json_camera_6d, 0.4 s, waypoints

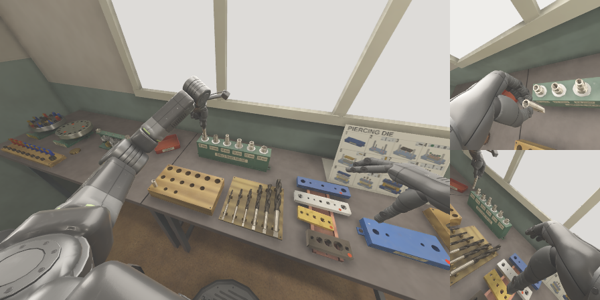R 337 100 360, -18 48 86, -14 -88 46, 96, tips 15 -12 123, 21 106 124, 4 106 125, -13 107 122, -28 104 102. L -100 -115 701, 0 75 66, 21 64 -74, 8, tips 15 -35 124, 24 -59 125, 6 -59 125, -10 -42 57, -22 -41 51. Base. Head 21 41. Camera 626, 0 -76 -66
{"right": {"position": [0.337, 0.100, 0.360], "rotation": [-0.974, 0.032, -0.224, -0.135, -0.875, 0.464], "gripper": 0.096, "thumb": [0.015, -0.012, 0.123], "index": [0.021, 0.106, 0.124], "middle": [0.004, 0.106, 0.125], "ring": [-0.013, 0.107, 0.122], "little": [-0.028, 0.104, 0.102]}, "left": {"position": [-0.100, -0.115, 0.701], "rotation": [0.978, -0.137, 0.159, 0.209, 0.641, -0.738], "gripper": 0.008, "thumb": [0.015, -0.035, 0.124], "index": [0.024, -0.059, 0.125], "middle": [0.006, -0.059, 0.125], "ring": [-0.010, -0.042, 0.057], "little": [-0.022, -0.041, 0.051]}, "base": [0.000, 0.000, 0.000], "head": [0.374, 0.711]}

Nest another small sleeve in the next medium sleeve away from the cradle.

{"right": {"position": [0.338, 0.100, 0.360], "rotation": [-0.974, 0.031, -0.225, -0.135, -0.876, 0.463], "gripper": 0.096, "thumb": [0.015, -0.012, 0.123], "index": [0.021, 0.106, 0.124], "middle": [0.004, 0.106, 0.125], "ring": [-0.013, 0.107, 0.122], "little": [-0.028, 0.104, 0.102]}, "left": {"position": [-0.049, -0.150, 0.755], "rotation": [0.978, -0.137, 0.157, 0.208, 0.655, -0.727], "gripper": 0.000, "thumb": [0.017, -0.051, 0.118], "index": [0.022, -0.050, 0.122], "middle": [0.005, -0.052, 0.122], "ring": [-0.011, -0.042, 0.056], "little": [-0.021, -0.041, 0.051]}, "base": [0.000, 0.000, 0.000], "head": [0.375, 0.711]}
